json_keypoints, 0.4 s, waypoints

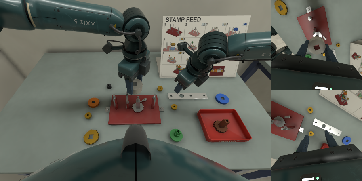R 449 -185 135, 29 1 -96, 60 -78 18, 54. L 424 3 166, 0 0 -100, 86 -52 0, 53. Base. Head 0 50. Camera 106 -1 512, 64 0 -76, 0 -100 0
{"right": {"points": [414.6, -185.5, 249.7, 427.1, -156.1, 128.2, 471.6, -213.6, 141.4]}, "left": {"points": [424.0, 2.1, 285.9, 454.7, -16.3, 165.7, 392.6, 21.3, 166.0]}, "base": [0.0, 0.0, 0.000], "head": [0.000, 0.871]}

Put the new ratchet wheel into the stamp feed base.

{"right": {"points": [447.5, -294.3, 220.0, 428.4, -275.8, 95.8, 501.8, -312.7, 106.7]}, "left": {"points": [424.8, -10.7, 247.3, 450.8, -26.9, 127.1, 397.3, 5.6, 127.5]}, "base": [-0.3, 0.1, 0.000]}
